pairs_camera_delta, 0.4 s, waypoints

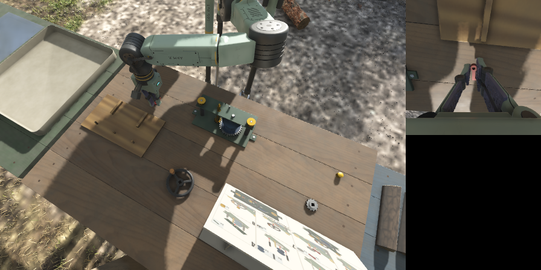R -190 -137 766, 2 42 91, -92 -34 18, 11. Base. Camera 1496, -2 -41 -91

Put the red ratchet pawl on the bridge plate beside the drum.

position x=+70 y=-14 z=-78 rotation rx=-7.9 ry=-14.5 rz=-16.6 grip=-11 | base forward=+0 left=+0 turn_left=+0.0
